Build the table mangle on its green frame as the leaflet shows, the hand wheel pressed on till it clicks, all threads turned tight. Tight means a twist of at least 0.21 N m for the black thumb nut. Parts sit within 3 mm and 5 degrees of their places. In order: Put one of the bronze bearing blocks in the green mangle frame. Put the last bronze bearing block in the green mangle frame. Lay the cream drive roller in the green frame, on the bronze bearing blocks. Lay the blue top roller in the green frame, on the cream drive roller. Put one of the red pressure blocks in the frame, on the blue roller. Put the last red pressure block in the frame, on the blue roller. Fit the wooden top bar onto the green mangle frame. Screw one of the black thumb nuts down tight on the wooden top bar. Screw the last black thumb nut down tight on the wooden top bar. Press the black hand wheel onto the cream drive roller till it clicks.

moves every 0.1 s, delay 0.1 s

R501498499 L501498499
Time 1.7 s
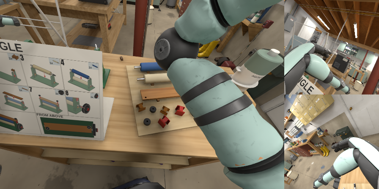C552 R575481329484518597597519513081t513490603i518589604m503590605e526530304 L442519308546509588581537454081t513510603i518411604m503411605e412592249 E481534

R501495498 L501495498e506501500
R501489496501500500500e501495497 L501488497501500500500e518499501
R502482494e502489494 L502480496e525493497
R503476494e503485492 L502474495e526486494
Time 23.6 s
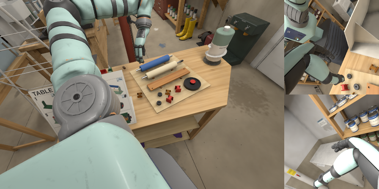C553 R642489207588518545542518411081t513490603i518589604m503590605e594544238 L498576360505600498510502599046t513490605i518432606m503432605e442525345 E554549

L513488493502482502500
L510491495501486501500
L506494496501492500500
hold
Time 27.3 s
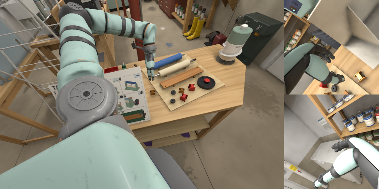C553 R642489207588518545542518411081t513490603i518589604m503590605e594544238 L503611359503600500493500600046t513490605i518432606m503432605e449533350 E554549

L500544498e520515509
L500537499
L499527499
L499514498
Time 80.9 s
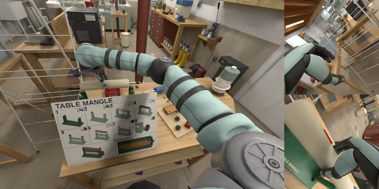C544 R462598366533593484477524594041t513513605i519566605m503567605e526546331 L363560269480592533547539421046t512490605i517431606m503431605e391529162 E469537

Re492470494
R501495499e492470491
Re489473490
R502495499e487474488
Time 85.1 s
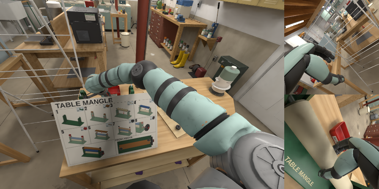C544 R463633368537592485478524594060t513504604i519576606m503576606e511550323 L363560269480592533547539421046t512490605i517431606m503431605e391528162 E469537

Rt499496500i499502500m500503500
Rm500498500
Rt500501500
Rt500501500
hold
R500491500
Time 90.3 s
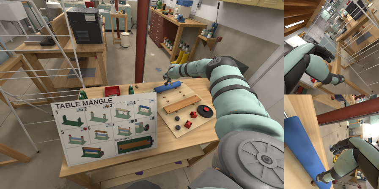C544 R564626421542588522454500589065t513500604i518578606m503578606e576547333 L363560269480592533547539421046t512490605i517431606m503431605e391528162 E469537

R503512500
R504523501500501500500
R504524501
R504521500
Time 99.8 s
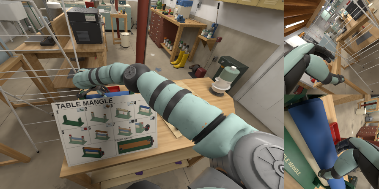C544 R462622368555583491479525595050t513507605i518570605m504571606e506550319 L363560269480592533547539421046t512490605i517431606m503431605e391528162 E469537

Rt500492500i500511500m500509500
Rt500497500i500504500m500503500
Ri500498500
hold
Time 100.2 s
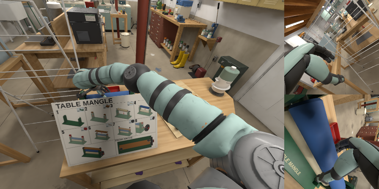C544 R462622368555583491479525595066t513500604i518578605m504578605e506550319 L363560269480592533547539421046t512490605i517431606m503431605e391528162 E469537

Rt500501500
hold
R500492499
R496479500e495491495
R493471502499498504500
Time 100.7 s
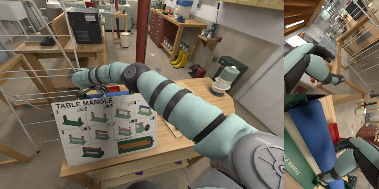C544 R460616368555583491478525594065t513501604i518578605m504578605e505547318 L363560269480592533547539421046t512490605i517431606m503431605e391528162 E469537

R493472503498495509500
R497477506496492515500
R501486508496489520500
R503492510497488523500
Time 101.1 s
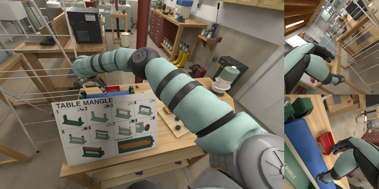C544 R458608371534594493460521589065t513501604i518578605m504578605e515537325 L364560269480592533547539421046t512490605i517431606m503431605e391528162 E469537

R504495510499488525500
R507494511502488526500
R511491512505488526500
R517487513508489525500
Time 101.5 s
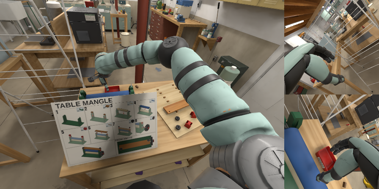C544 R459606376502600499442502581065t513501604i518578605m504578606e536533333 L363560269480592533547539421046t512490605i517431606m503431605e391528162 E469537

R524483514510489524500
R531481513513488523500
R538479512516488520500
R544478510518488517500
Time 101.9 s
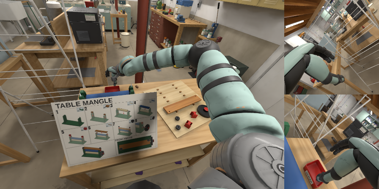C544 R472596383465592519434461564065t513501604i518578605m504578606e564538335 L363560269480592533547539421046t512490605i517431606m503431605e391528162 E469537

R549478507520487514500
R552480503521487511500
R553484498521486508500
R554488493521486504500
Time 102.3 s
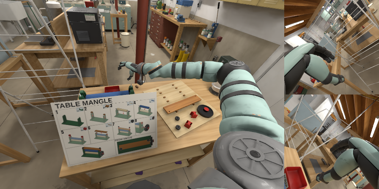C544 R491589384448578534431438538065t513501604i518578605m504578606e591551326 L363560269480592533547539421046t512490605i517431606m503431605e391528162 E469537

R554491489520485501500
R553495485519484499500
R552500481518484496500
R551504478516484494500
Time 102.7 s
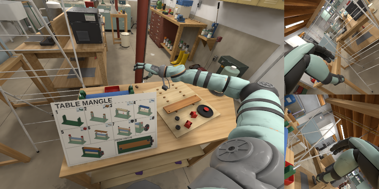C544 R513586378441568543425434501065t513501604i518578605m504578606e609558312 L363560269480592533547539421046t512490605i517431606m503431605e391528162 E469537

R548508476514483493500
R547511475512483491500
R546513474510483490500
R545515474509483488500
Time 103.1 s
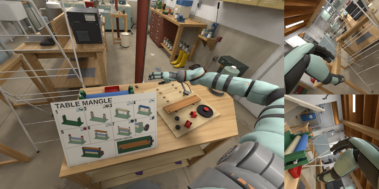C544 R536592366439569539421449466065t513501604i518578605m504578606e617551302 L363560270480592533547539421046t512490605i517431606m503431605e390528163 E469537

R544518473507484487500
R543519474505484486500e503478490
R542520474504484485500
R542522475503485485500
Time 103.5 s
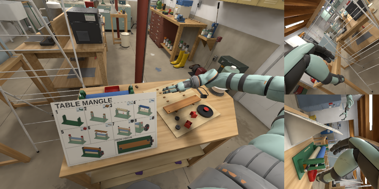C544 R552600356445577532423467446065t513501604i518578605m504578606e619541297 L363560270480592533547539421046t512490605i517431606m503431605e391528163 E469537

R541524476502486485500
R540526477501487484500
R539527478499487483500
R539528479498488483500
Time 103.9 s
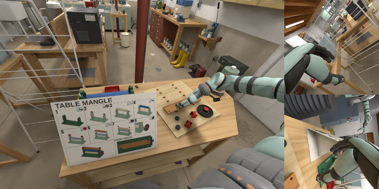C544 R571613345460589522432487428065t513501604i518578605m504578606e621539294 L363560270480592533547539421046t512490605i517431606m503431605e390528163 E469537

R538530480498489483500
R534527482499490484500
R527521486499492487500
R519514490499495491500e491491510
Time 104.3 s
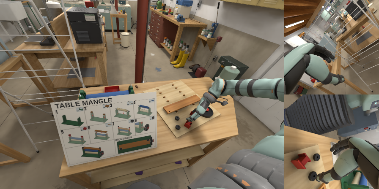C544 R584624338475596516440498420065t513501604i518578605m504578606e619537296 L363560270480592533547539421046t512490605i517431606m503431605e390528163 E469537

R509505495e493493507
R502500498500499499500e497497503
hold
hold
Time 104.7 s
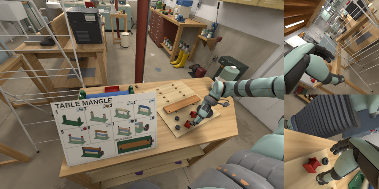C544 R586626337478596515442500419065t513501604i518578605m504578606e617535298 L363560270480592533547539421046t512490605i517431606m503431605e390528163 E469537

hold
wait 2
R499499499
hold
hold
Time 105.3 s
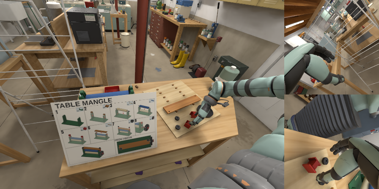C544 R586626337478596515442500419065t513501604i518578605m504578606e617535299 L363560270480592533547539421046t512490605i517431606m503431605e390528163 E469537

hold
R502486503t500506500i500495500m500496500
R504473507i500494500m500490500
R507464510t500506500i500494500m500495500e514512483
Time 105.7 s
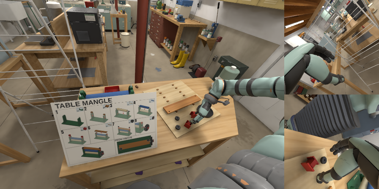C544 R587619340478596515442500418055t513505604i518573605m504572606e620537295 L363560270480592533547539421046t512490605i517431606m503431605e390528163 E469537

R508459512t500506500i500494500m500495500e510511488
R509456514t500504500i500497500e504504495
R508455515t501516499i500490500m500494499
R507456514t500503500i500498500m500499499
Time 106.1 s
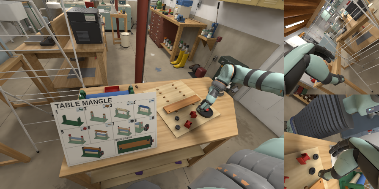C544 R590600346478596515442500419039t513515604i518566605m504568605e622539291 L363560270480592533547539421046t512490605i517431606m503431605e390528163 E469537

R507457513t501516498i500489499m500494499
R507464511t499494500i500503500m500501500
R505473508
R502484503
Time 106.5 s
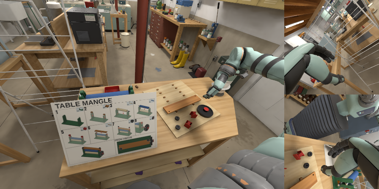C544 R593587351478596515442500419038t513515604i518565605m504567605e620536294 L363560270480592533547539421046t512490605i517431606m503431605e390528163 E469537

R500494500i500503500
hold
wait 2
R501500499
R502502498500500499500e500502502
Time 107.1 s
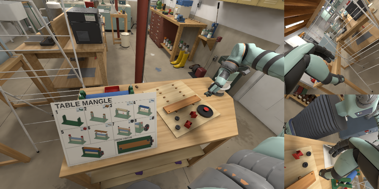C544 R593586351478596515442500419045t512511604i518568605m504568605e620536294 L363560270480592533547539421046t512490605i517431606m503431605e390528163 E469537

R504506498499500498500e501506501
R506510497498500498500e501508502
R507515497498500498500e501509501
R507519496498500497500e501510502
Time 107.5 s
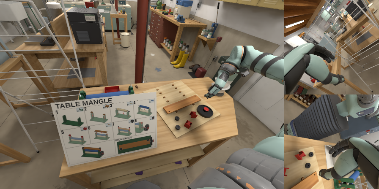C544 R595590350481597513442500418045t512511604i518568605m504568605e621539295 L363560270480592533547539421046t512490605i517431606m503431605e390528163 E469537

R507522496497499496500e500512504
R506525496496498496500e498512507
R504528495496497496500e498514507
R502530495495496495500e496516510
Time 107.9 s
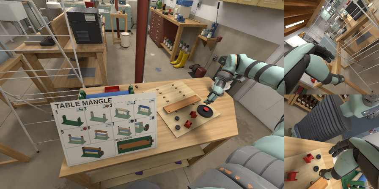C544 R598602349486599507444498417045t512511604i518568605m504568605e620545297 L363560270480592533547539421046t512490605i517431606m503431605e390528163 E469537

R500532495495495494500e494516513
R497532496495494493500e493516513
R495530497495492493500e490515516 Le500498501
R494527497495490493500e487513518 Le500499500
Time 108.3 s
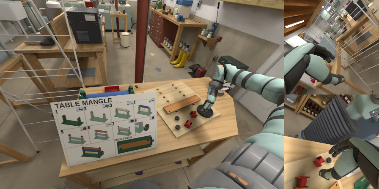C544 R597618347496600497453496412045t512511604i518568605m504568605e617552303 L363560270480592533547539421046t512490605i517431606m503431605e390528163 E469537

R493524499495489492500e485510518
R492520501496489491500e483507520
R492516503497488490500e482505520
R494511504498487490500e482501519
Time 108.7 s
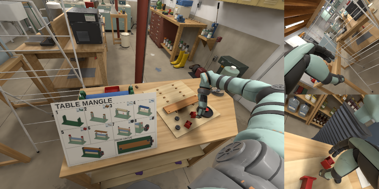C544 R595627347508599491466495406045t512511604i518568605m504568605e610556312 L363560270480592533547539421046t512490605i517431606m503431605e390528163 E469537

R496505506499487489500e482498518
R498501508499488489500e481496517
R500498509500489490500e482494516
R501495510501490490500e483492514
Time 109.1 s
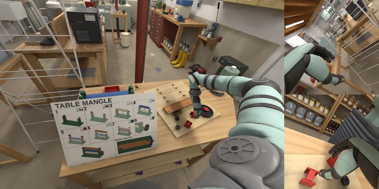C544 R594630351527596493486497401045t512511604i518568605m504568605e602553319 L363560270480592533547539421046t512490605i517431606m503431605e391528162 E469537

R502493509501491491500e486493511
R503491508501493492500e488493509
R503492506501495493500e490494507
R503493505501496495500e492494505
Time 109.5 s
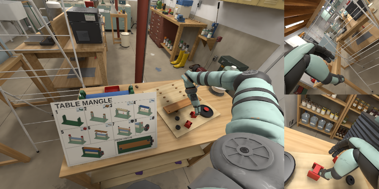C544 R596627355539592498496499400045t512511604i518568605m504568605e597550322 L363560269480592533547539421046t512490605i517431606m503431605e391528162 E469537

R502495503500497497500
hold
hold
R501501499
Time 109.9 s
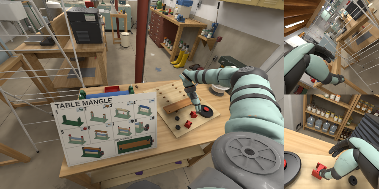C544 R596626357542591499499499400045t512511604i518568605m504568605e596549323 L363560269480592533547539421046t512490605i517431606m503431605e391528162 E469537

R502511499501500500500
R504522499
R504524499
R504520499
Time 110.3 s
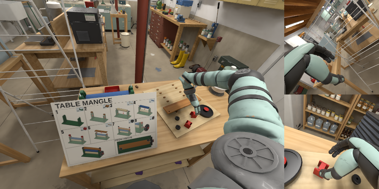C544 R597633357542591500499500400045t512511604i518568605m504568605e594554324 L363560270480592533547539421046t512490605i517431606m503431605e391528162 E469537

R503516499
R502513499
R501507499
hold
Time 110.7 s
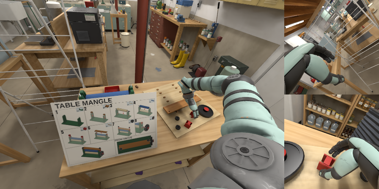C544 R598640357542591500499500400045t512511604i518568605m504568605e593559325 L363560269480592533547539421046t512490605i517431606m503431605e391528162 E469537

hold
Rt500503500i500497500m500498500
Rt500506500i500495500m500496500
Ri500495500m500496500
Rt500505500i500495500m500496500
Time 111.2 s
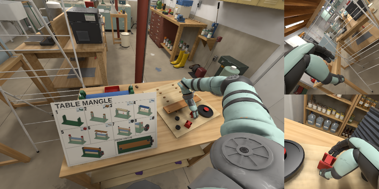C544 R598640357542591500499500400037t513515604i518564605m504565605e593559325 L363560269480592533547539421046t512490605i517431606m503431605e391528162 E469537

Rt500504500i500495500m500496500
Ri500495500m500496500
Rt500503500i500495500m500496500
Rt500503500i500495500m500496500
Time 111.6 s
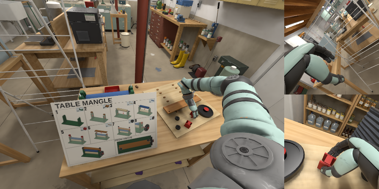C544 R598640357542591500499500400029t513518604i518559605m504560605e593558325 L363560269480592533547539421046t512490605i517431606m503431605e391528162 E469537

Rt500499500i501500500m500496500
Ri500501500m500496500
Rt500502500i500498500m500501500
Rt501509499i499494499m499500500
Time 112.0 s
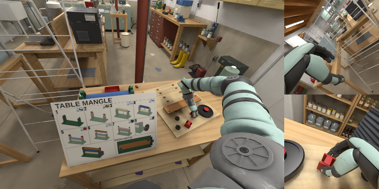C544 R598640357542591500499500400028t513517604i518558605m504557605e593558325 L363560269480592533547539421046t512490605i517431606m503431605e391528162 E469537

Rt501514497i500491498m500499499
Rt501514497i500491498m500496499
R500496499t501514497i500490497m500495499
R500484499i499489497
